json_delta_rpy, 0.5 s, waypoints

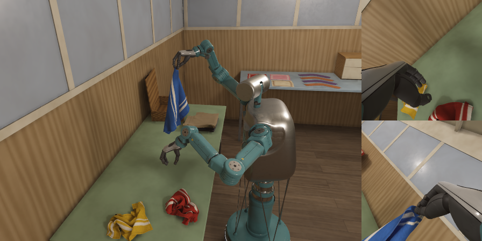R 570 -82 642, 52 24 -82, 75 34 57, 0, tips 11 44 123, 20 40 121, 5 55 127. L 544 330 233, 1 0 -100, -100 0 -1, 29, tips 15 -25 124, 21 -69 125, 4 -69 125. Base. Camera 270 1487 1040, 16 -89 -43, -99 -17 -3

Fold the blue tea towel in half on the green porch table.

{"right": {"position": {"x": -0.1, "y": 0.0, "z": 0.1}, "thumb": {"thumb_x": 10.0, "thumb_y": 35.7, "thumb_z": -21.1}, "index": {"index_x": -1.7, "index_y": -14.2, "index_z": -8.6}, "middle": {"middle_x": 0.1, "middle_y": -19.4, "middle_z": -10.6}}, "left": {"thumb": {"thumb_x": 0.0, "thumb_y": 0.9, "thumb_z": 0.4}, "index": {"index_x": 0.0, "index_y": 0.3, "index_z": 0.2}, "middle": {"middle_x": 0.0, "middle_y": -0.6, "middle_z": 0.2}}, "base": {"forward": 0.0, "left": 0.2, "turn_left": 0.0}}
